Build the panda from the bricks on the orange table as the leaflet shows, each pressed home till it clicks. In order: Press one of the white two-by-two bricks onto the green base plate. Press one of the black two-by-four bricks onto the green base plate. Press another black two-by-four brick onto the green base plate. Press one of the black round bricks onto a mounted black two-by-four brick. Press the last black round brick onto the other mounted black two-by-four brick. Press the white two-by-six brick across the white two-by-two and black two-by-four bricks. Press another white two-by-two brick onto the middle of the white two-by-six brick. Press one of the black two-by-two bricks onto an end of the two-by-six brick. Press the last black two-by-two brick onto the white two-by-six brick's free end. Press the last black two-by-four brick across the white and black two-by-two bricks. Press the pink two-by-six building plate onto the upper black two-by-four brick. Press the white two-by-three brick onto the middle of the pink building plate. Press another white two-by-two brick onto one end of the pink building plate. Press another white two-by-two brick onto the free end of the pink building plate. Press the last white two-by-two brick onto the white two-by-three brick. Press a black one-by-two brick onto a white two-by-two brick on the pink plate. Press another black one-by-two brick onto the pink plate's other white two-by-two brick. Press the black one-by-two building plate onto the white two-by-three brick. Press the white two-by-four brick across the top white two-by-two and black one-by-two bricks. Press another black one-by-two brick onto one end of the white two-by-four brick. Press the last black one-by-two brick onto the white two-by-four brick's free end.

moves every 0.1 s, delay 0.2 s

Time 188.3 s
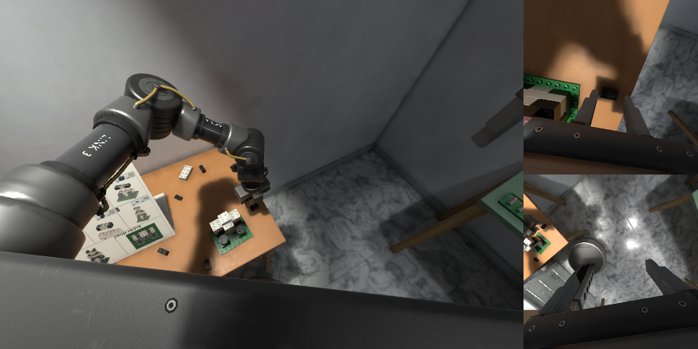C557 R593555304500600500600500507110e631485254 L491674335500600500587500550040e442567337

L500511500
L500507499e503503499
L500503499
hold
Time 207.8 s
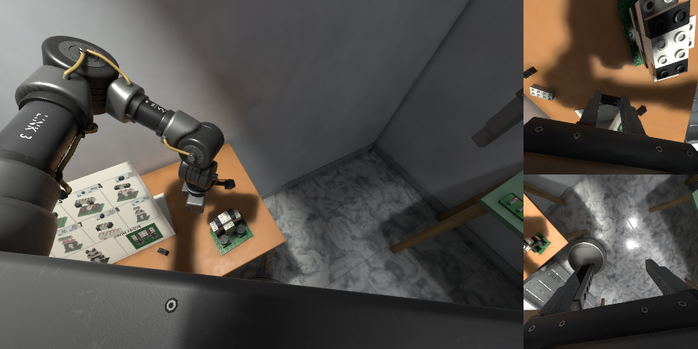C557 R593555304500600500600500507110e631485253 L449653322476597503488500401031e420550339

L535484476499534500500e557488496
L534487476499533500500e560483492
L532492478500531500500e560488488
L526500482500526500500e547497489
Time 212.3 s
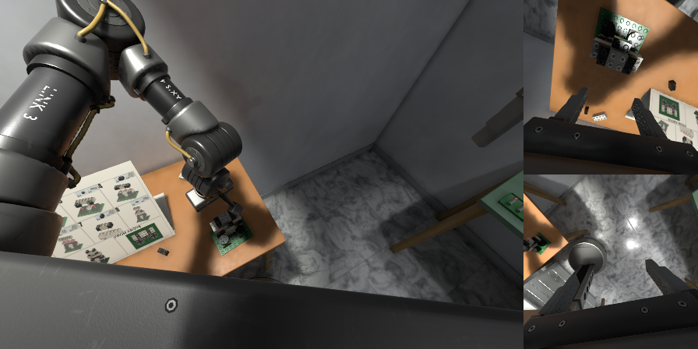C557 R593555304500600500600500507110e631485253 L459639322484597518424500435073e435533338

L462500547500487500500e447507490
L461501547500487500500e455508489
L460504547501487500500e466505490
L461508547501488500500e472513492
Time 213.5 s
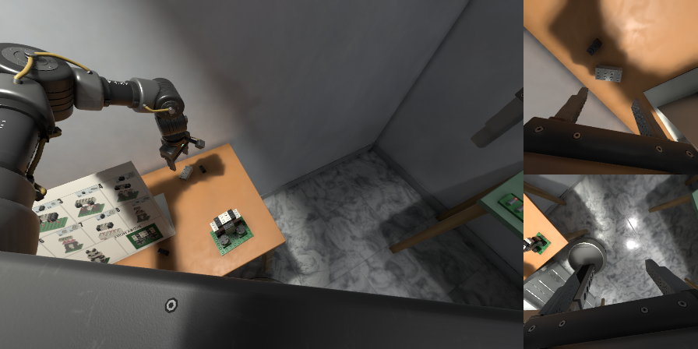C557 R593555304500600500600500507110e631485253 L419658371477597507467499406073e400553333

L501524501501496500500
L501513500
hold
hold
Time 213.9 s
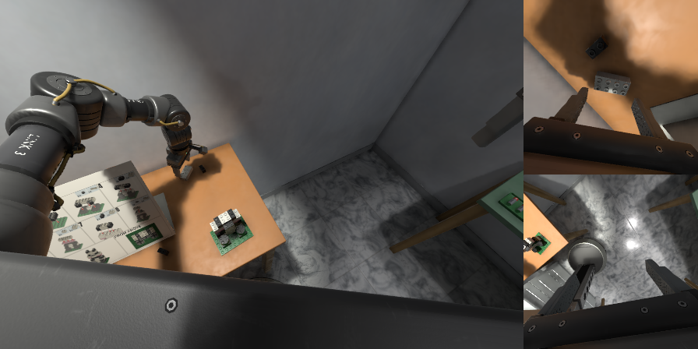C557 R593555304500600500600500507110e631485253 L417671373477597506476500403073e404564333

hold
L501507499
L501515499
L501518499
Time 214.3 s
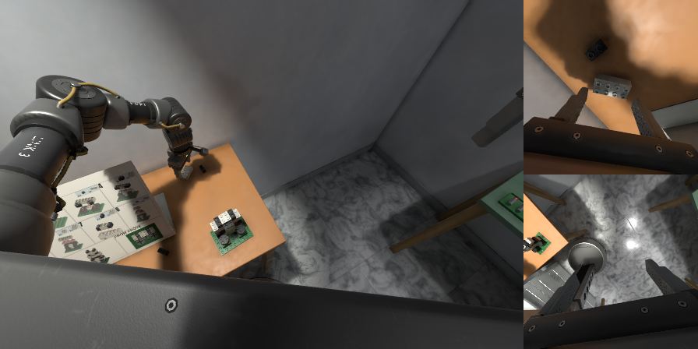C557 R593555304500600500600500507110e631485253 L417672374477597506476500403073e405565334

L501515500
L500511500
L500507500
hold
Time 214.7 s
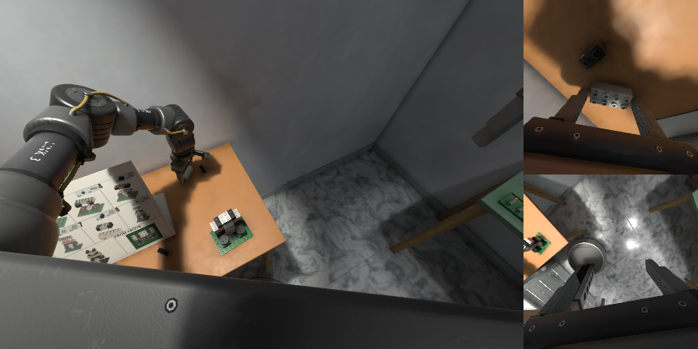C557 R593555304500600500600500507110e631485253 L418679373477597506476500403073e407569333

hold
hold
L500500500500500500460
L500500500500500500460
L500500500500500500460
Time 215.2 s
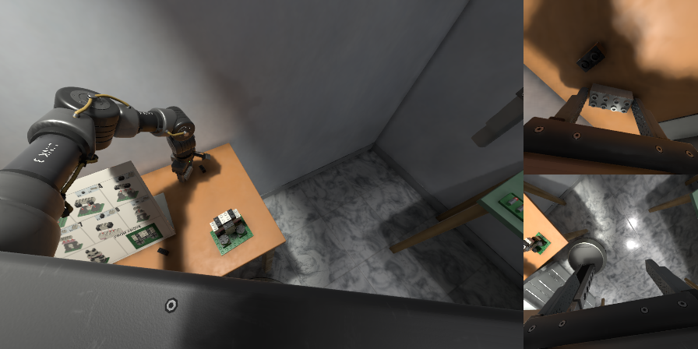C557 R593555304500600500600500507110e631485253 L418680373477597506476500403073e408571333

L500500500500500500460
L500500500500500500490
L500500500500500500490
L501495498500500500490
L503488496
L509481489500502500500
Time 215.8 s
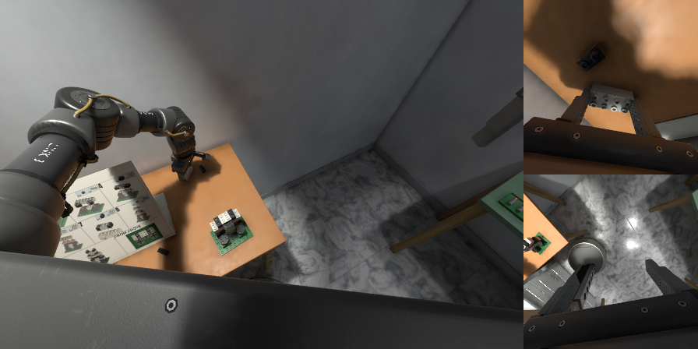C557 R593555304500600500600500507110e631485253 L418680373477597506476500403062e407570333

L517478478500506500500
L526477469500510500500
L530476463499513500500
L533475461499514500500
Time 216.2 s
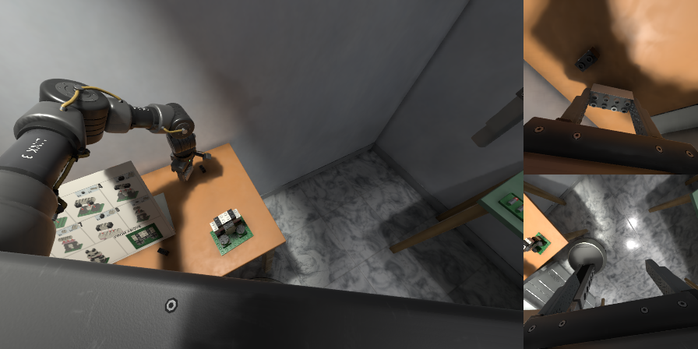C557 R593555304500600500600500507110e631485253 L421674369477597507473501404062e404565333

L533474460499515500500
L533475460500515500500
L533475459500515501500
L534475460499514501500
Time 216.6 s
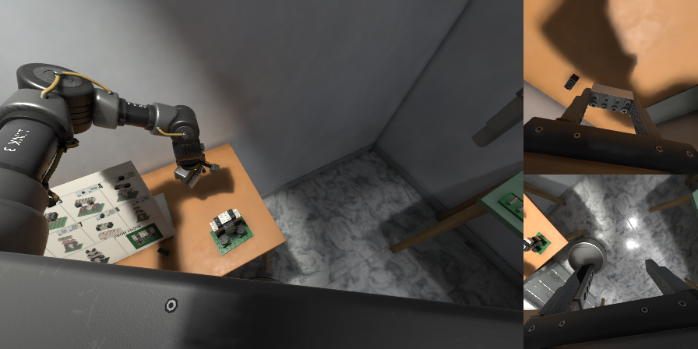C557 R593555304500600500600500507110e631485253 L434664354479597511455501411062e403558334

L535475460499514500500e536479510
L535476460499515500500e543474511
L534476459499515500500e550474510
L534477459499514501500e559475506
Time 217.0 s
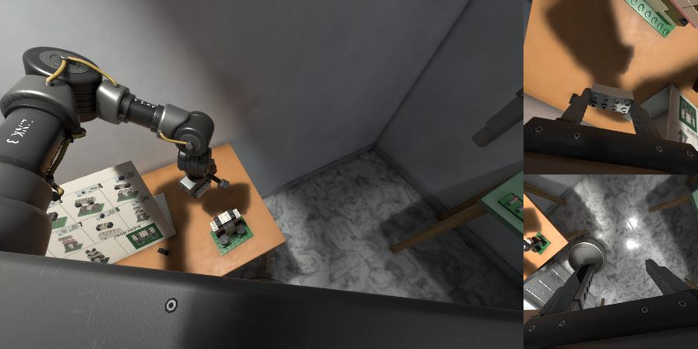C557 R593555304500600500600500507110e631485253 L447654338481597516438501421062e411552337

Re500500500 L532480460499513501500e561478503
L530485464500513500500e559485499
L527490468500511500500e556487496
L519500475499508500500e547491494
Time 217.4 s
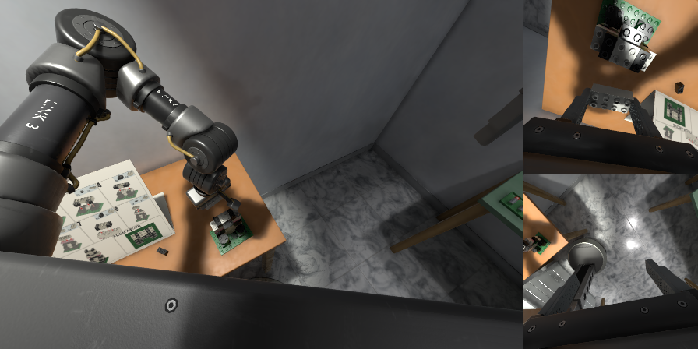C557 R593554304500600500600500507110e631484253 L461644320485597519423500437062e438540339

L512507485499506500500e531501495
L506511492
L502509497
L500504500
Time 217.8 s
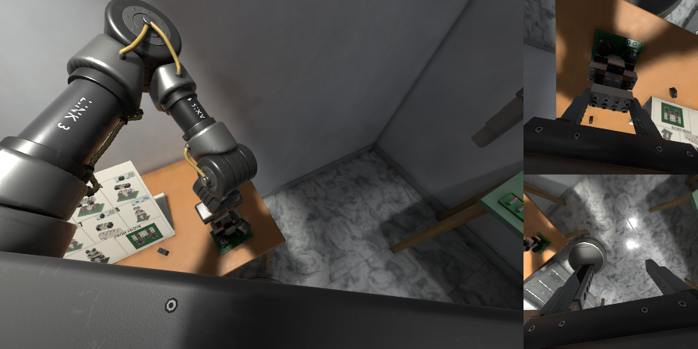C557 R593555304500600500600500507110e631485254 L468644312487597520416500445062e451541338

hold
hold
hold
L500502500
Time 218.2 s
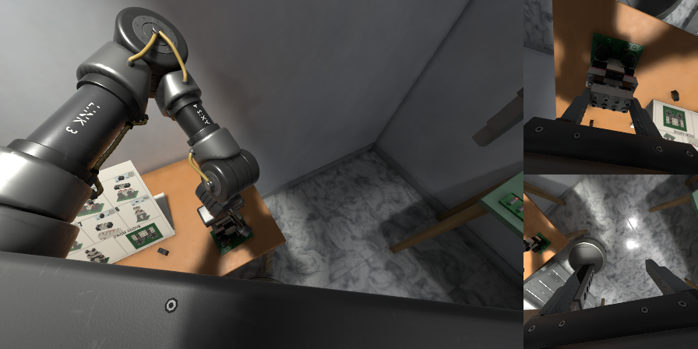C557 R593554304500600500600500507110e631485253 L469646311487597520416500446062e452542338

L500504500500501500500
L501503500
L502501500
L501500499
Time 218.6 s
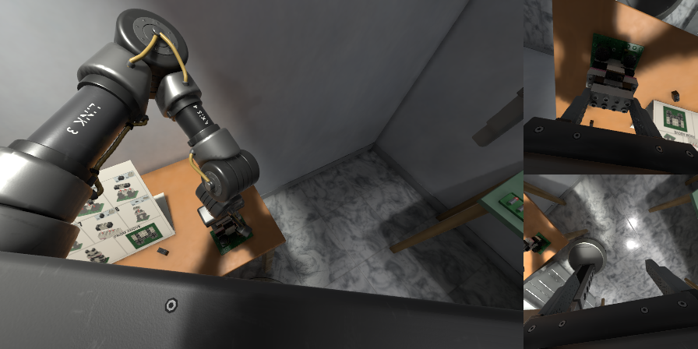C557 R593555304500600500600500507110e631485253 L469647312487597520416500446062e452542338

L499500499
L499500500
L500501502
L500508501
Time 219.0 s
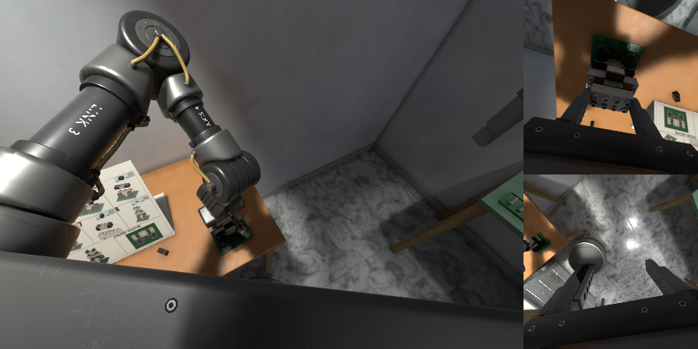C557 R593555304500600500600500507110e631485253 L469647311487597520416500446062e452543338

L500514500
L499514499
hold
hold
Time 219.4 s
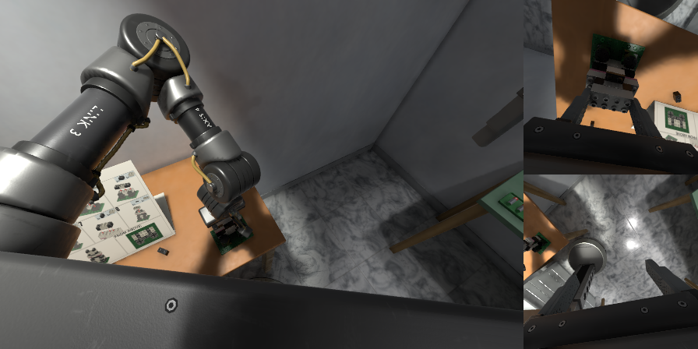C557 R593555304500600500600500507110e631485254 L469648312487597521416500446063e452544338

hold
hold
L499506499
L499501499499500500510
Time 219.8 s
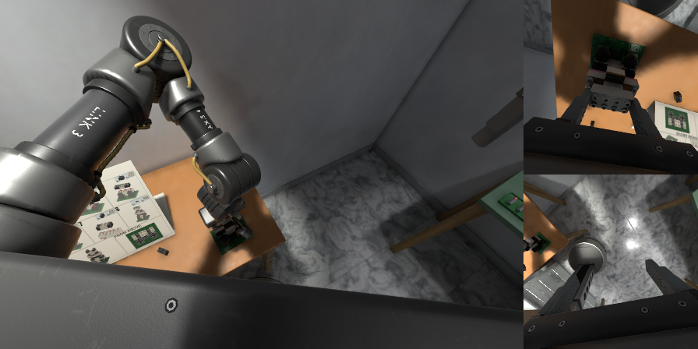C557 R593555304500600500600500507110e631485254 L469648312487597521416500446062e452544338

L499500499
hold
hold
L500497500
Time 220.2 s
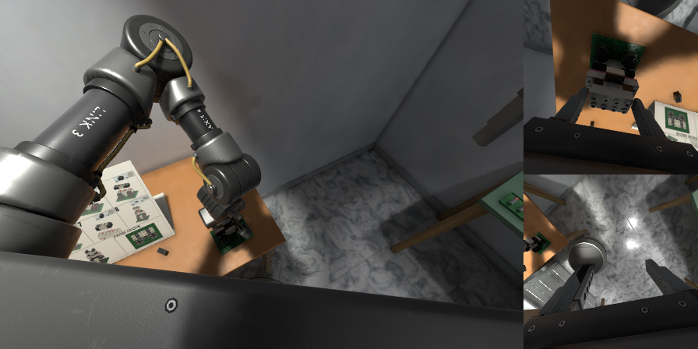C557 R593554304500600500600500507110e631485253 L469648311487597521416500446072e453544337

L500489500
L499480502500499500500
L496475509500497500500
L490478519499493499468
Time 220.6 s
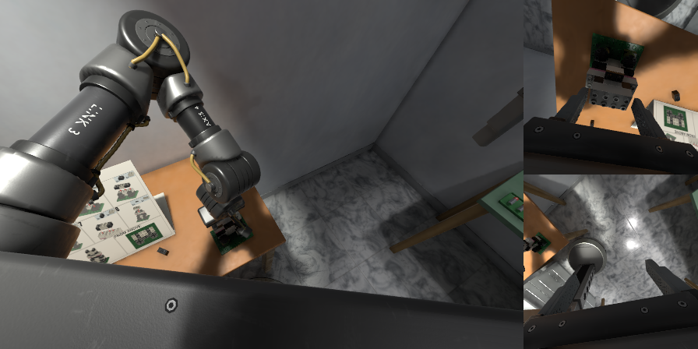C557 R593554304500600500600500507110e631485253 L469645311487597521416500446072e452542338

L482492532498483498500
L475507543497473497500e439499503
L471516549496467496500e440507500
L472518551497466496500e441518498
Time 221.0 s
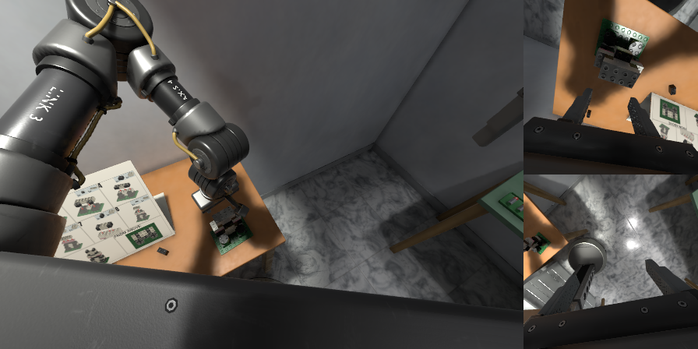C557 R593554304500600500600500507110e631485254 L464639321485597517425500434053e441534339

L473519550498465495500e445524496
Re500500500 L474519548498465495500e456525494
L474519549499465495500
L475520549500466495500
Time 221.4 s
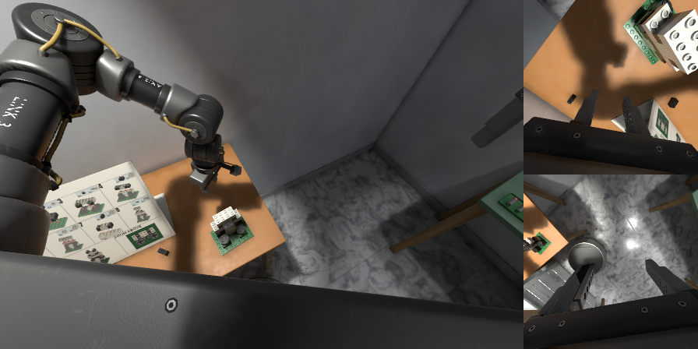C557 R593556304500600500600500507110e631486253 L454648340486599505464500407040e418541338

L475520551501466495500
L475523550501466495500
L476526548502467495500
L479527543502469495500
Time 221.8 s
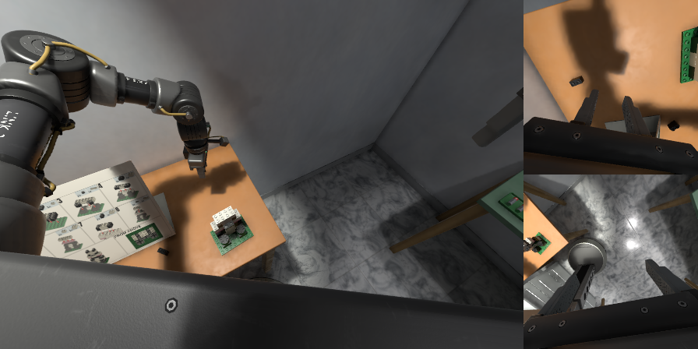C557 R593555304500600500600500507110e631485253 L444655360492600499510500400040e408548336

L483529534503472496500
L488529526503476497500
L494527515502483498500
L499522507502489499500
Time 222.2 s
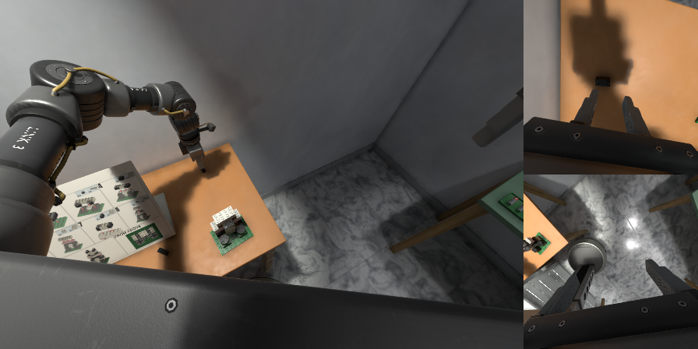C557 R593555304500600500600500507110e631485253 L435667377499600499552500415040e408562335

L501513502
L501505500501498500500
hold
hold
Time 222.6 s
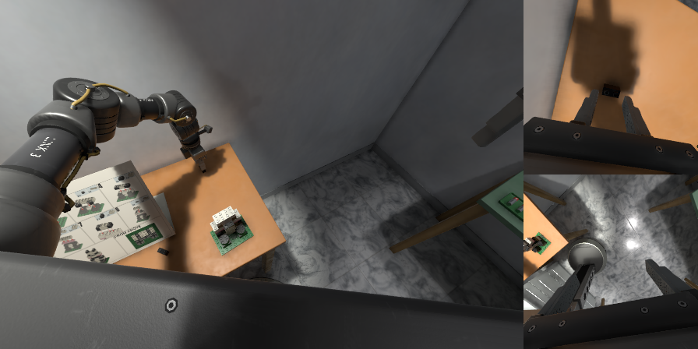C557 R593555304500600500600500507110e631485253 L434673379500600500561500421040e410567335

hold
L501507500500501500500
L501515500
L500518499
L500515500
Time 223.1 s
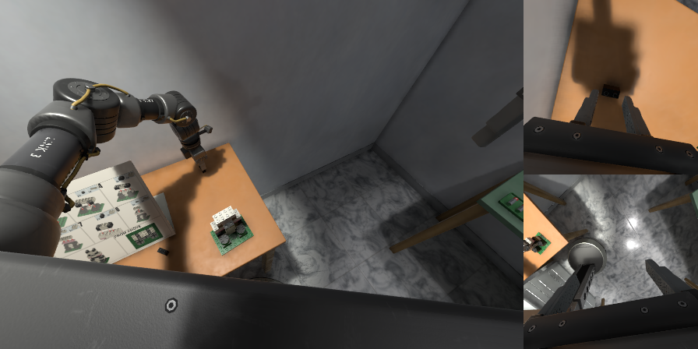C557 R593555304500600500600500507110e631485253 L434673379500600500561500421040e411567335

L500511500
L500507500
hold
hold
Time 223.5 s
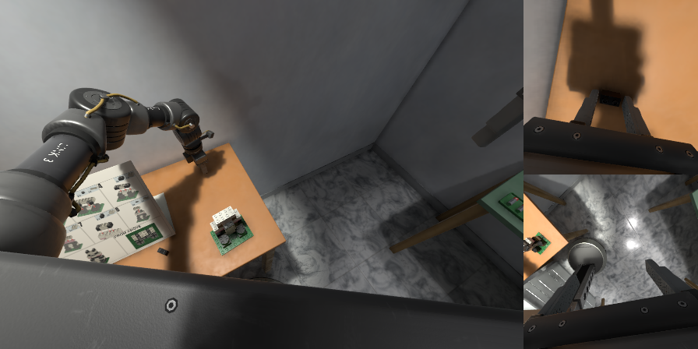C557 R593555304500600500600500507110e631485253 L434680378500600500560500420040e413572334

hold
L500500500500500500460
hold
hold
hold
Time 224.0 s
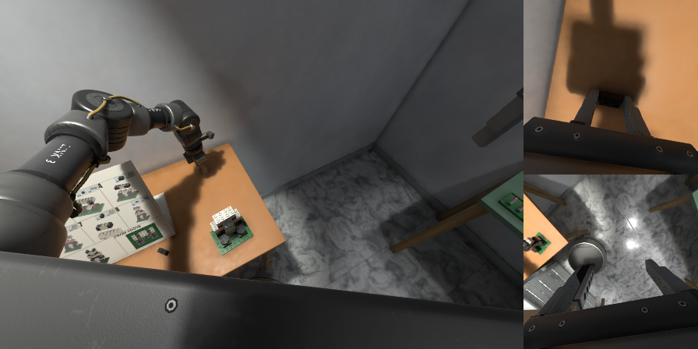C557 R593555304500600500600500507110e631485253 L434680379500600500560500420040e414573334

hold
hold
L501496499
L503488496
L507480489
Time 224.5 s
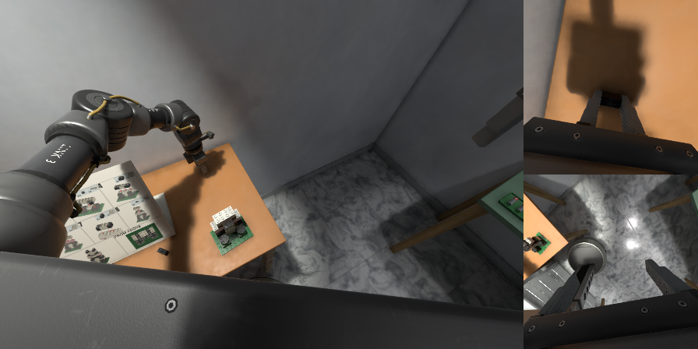C557 R593555304500600500600500507110e631485253 L434680378500600500560500420030e414573334

L513476478500501500500
L519475468
L523473462
L525472459499501500500
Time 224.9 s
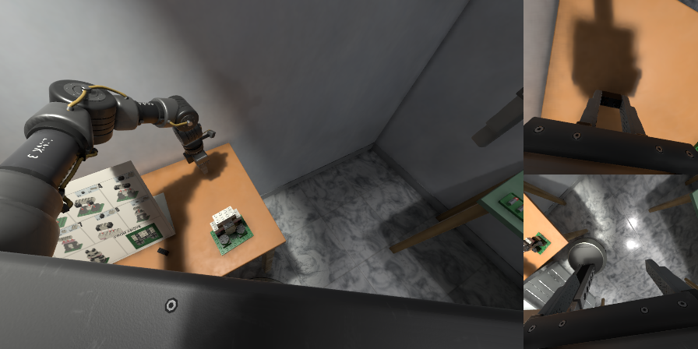C557 R593555304500600500600500507110e631485253 L439671371500600501560501420030e406565334

L527471458499502500500e494481501
L527471458499502500500e498480502
L526472458499502500500
L526472458
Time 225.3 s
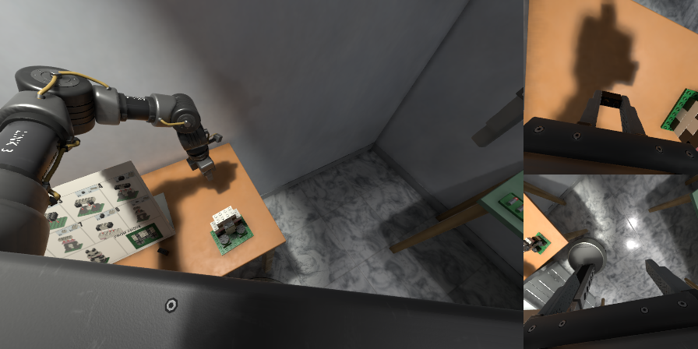C557 R593555304500600500600500507110e631485253 L448662357500600501558501419030e403560334

L527472457499501500500
L527472457499501500500
L527473457499502500500
L526475458e527483508
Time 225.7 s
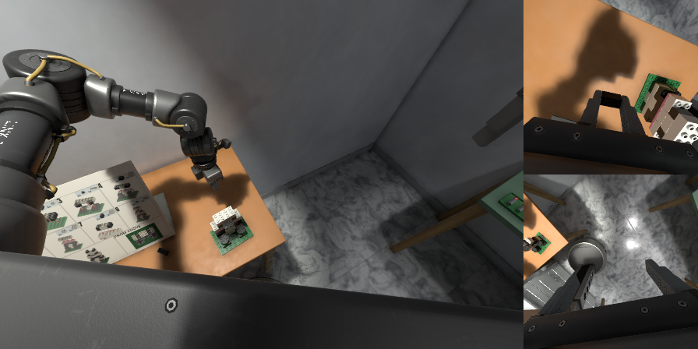C557 R593555304500600500600500507110e631485253 L458650340500600501557500418030e404554335

Re501500500 L526477460499502500500e535475509
L524482463e537477507
L521488466
L515497474
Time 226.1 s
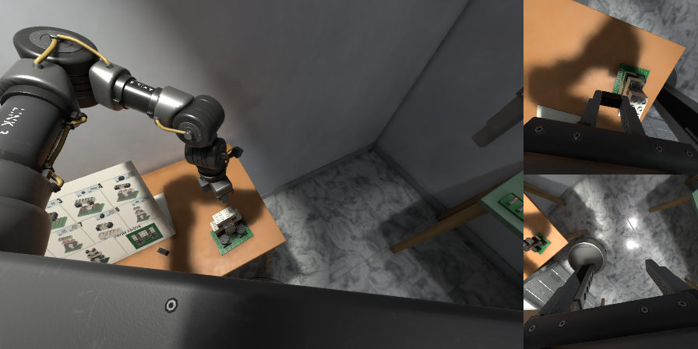C557 R593555304500600500600500507110e631485253 L469641324500600501555500416030e414547338

L509506484500501500500
L504510492
L502509497
L501504500
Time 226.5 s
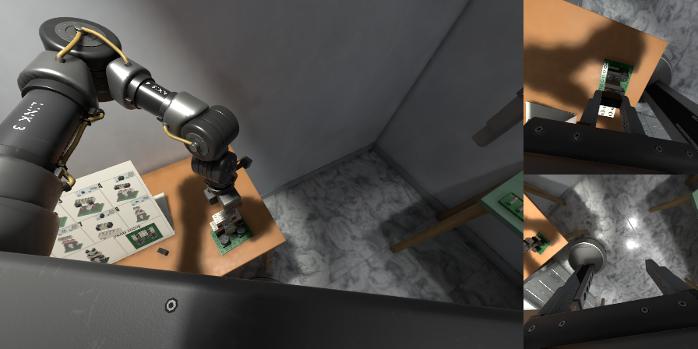C557 R593555304500600500600500507110e631485254 L474640315500600500554500416030e424544339

hold
hold
L500502500
L500504500
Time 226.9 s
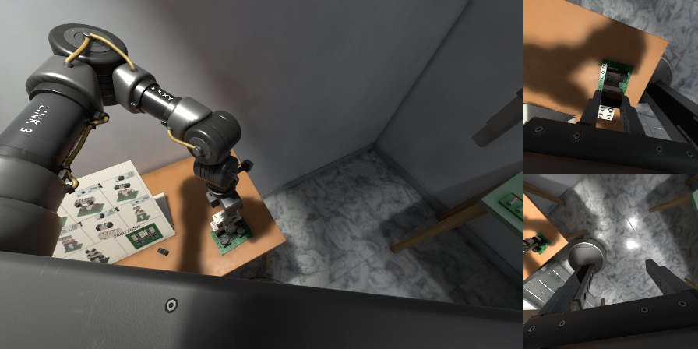C557 R593555304500600500600500507110e631485253 L474642315500600500554500416030e426547339

L500503501
L501501502
L501501501
L500500498
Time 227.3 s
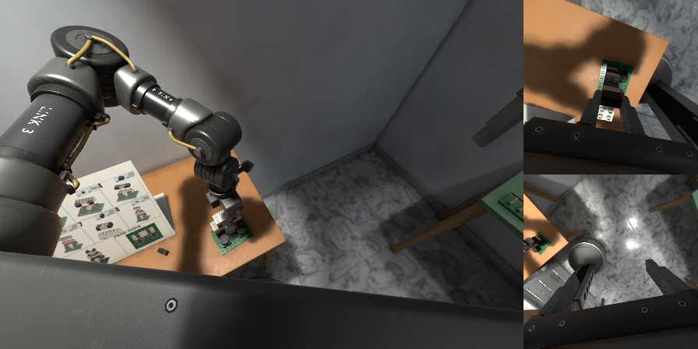C557 R593555304500600500600500507110e631485253 L474643315500600500554500416030e426547339

L499500499
L498501501
L499504502
L500508500
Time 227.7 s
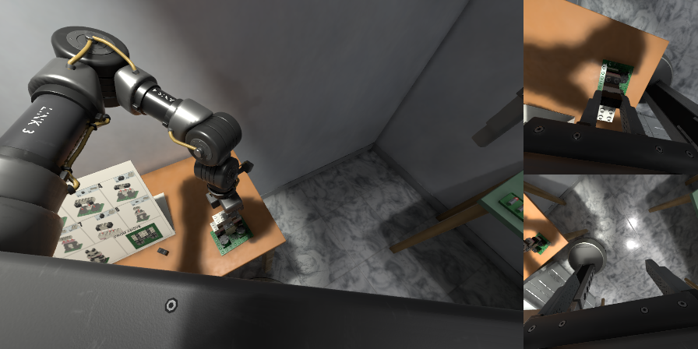C557 R593555304500600500600500507110e631485253 L474643314500600500554500416030e426547339

hold
hold
hold
L500503501
L500500501500500500510
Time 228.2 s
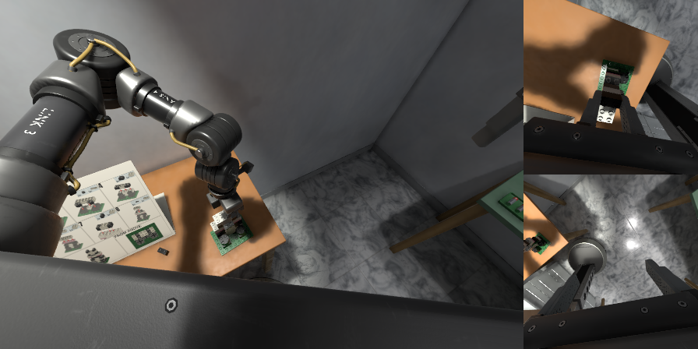C557 R593555304500600500600500507110e631485254 L474644315500600500554500416030e426548340

hold
hold
hold
L500498499
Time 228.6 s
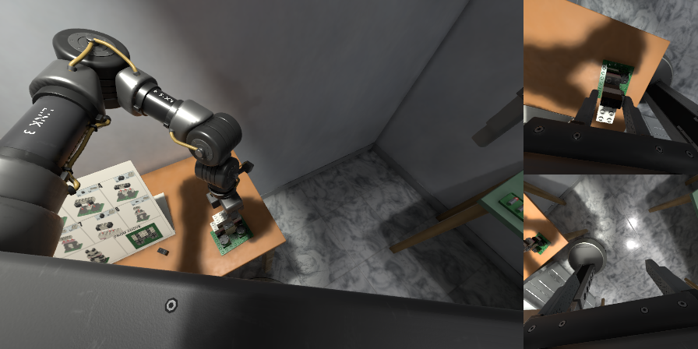C557 R593555304500600500600500507110e631485253 L474644315500600500554500416040e426548339

L500489499
L498480499
L492476498500498500500
L485480494500494501484
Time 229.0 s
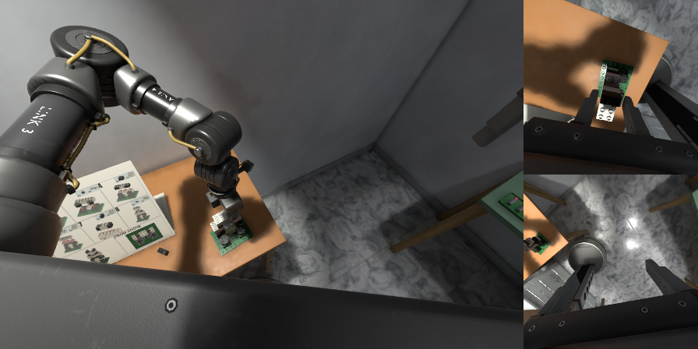C557 R593555304500600500600500507110e631485253 L474641315500600500554500416040e426547339

L476493491499483501500
L470506489500473500500e474504497
L466516488500467500500e472512496
L467518488500466500500
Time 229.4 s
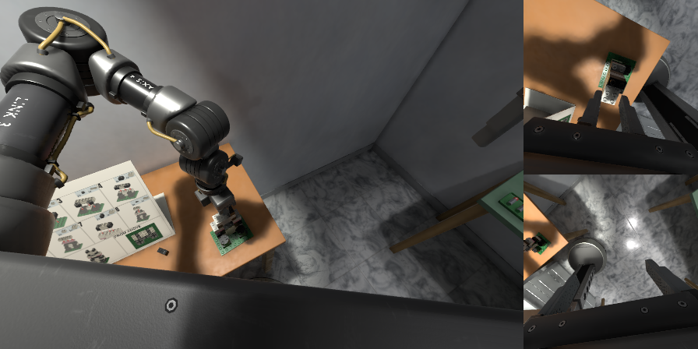C557 R593555304500600500600500507110e631485254 L468635312500600500566500425025e421541339

L467519488500465500500
L468519487500465500500
L468518488500466500500
L468518488500466500500
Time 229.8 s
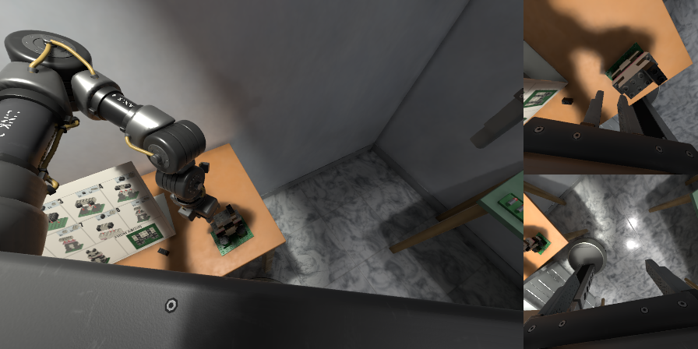C557 R593555304500600500600500507110e631485253 L455643308500600500593500463024e410548337

L467518488500466500500
L467519488500466500500e464516482
L468519488500466500500e464514480
L468519488500466500500
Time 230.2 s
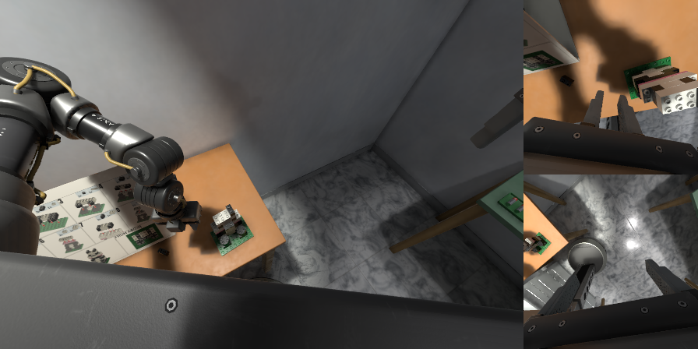C557 R593555304500600500600500507110e631485254 L442650303500600500600500509024e396555331

L468519488500466501500
L468520488500466501500e459520467
L469521489500466500500e457520461
L470521489500466500500
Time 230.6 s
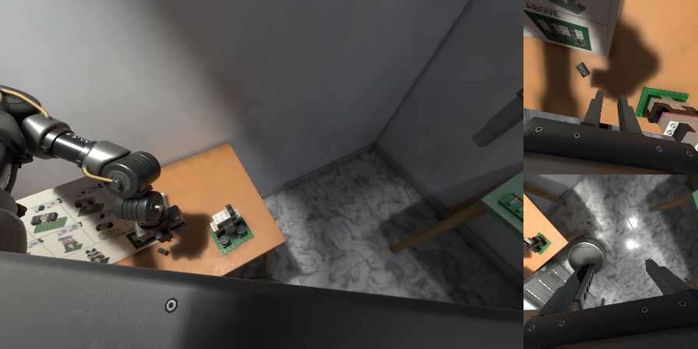C557 R593555304500600500600500507110e631485253 L428659298500600500582500558024e377563319

L472523490500467500500
L476523491501469500500
L483522494501476500500
L491518497500484500500
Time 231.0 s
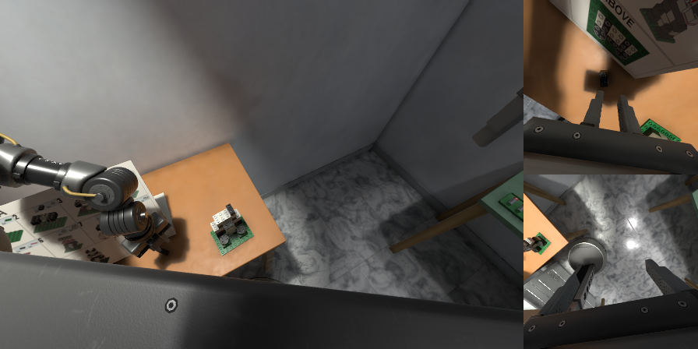C557 R593555304500600500600500507110e631485253 L417668294500600500548500588024e363568305

L497511499500492500500
hold
hold
hold
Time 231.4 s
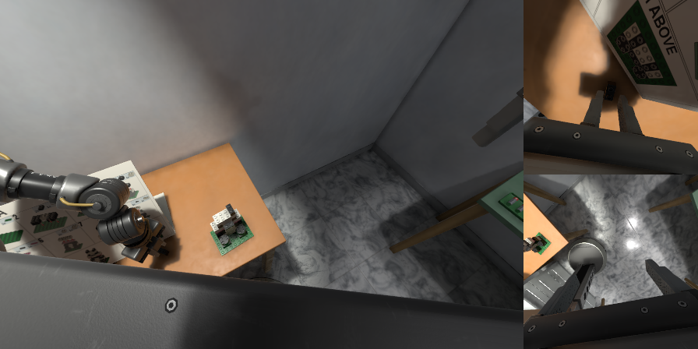C557 R593555304500600500600500507110e631485253 L414673293500600500534500594024e361570301

hold
L499508499
L499515499
L499518499
L500515500
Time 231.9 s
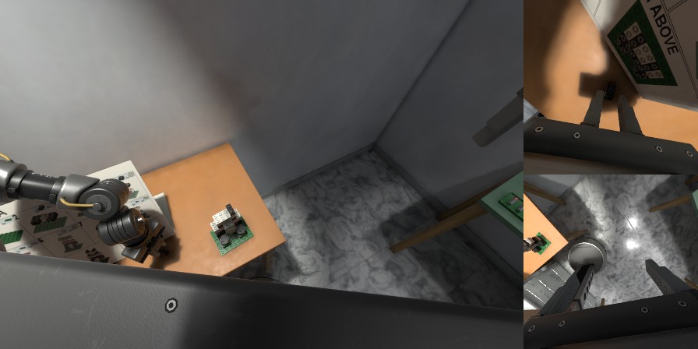C557 R593555304500600500600500507110e631485253 L414673293500600500534500594024e361571301

L500511500
L500506500500500499500
L500503500
hold
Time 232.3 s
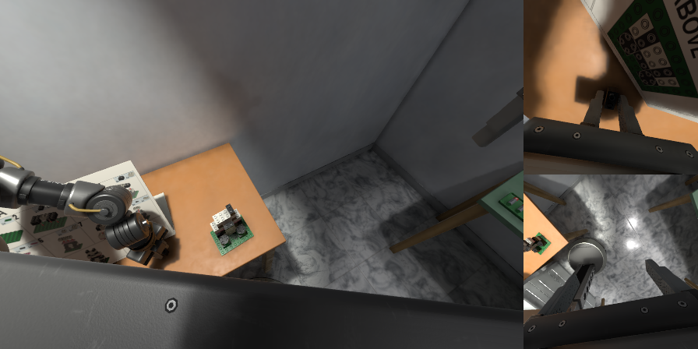C557 R593555304500600500600500507110e631485253 L414680293500600500534500594024e362575300

hold
hold
L500499500500500500476
hold
L500500500
